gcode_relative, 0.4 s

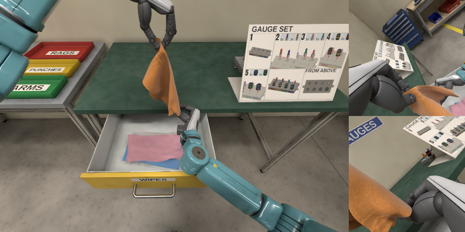R 569 -8 909, 76 64 -10, 65 -76 0, 0, tips 14 42 125, 21 50 126, 5 45 122. L 560 39 1142, 0 0 -100, -19 98 0, 0, tips 16 -41 123, 16 -56 125, 5 -55 123. Base. Head 0 49. Camera 166 0 1311, 66 0 -75, 0 -100 0

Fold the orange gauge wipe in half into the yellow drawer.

G4 P0
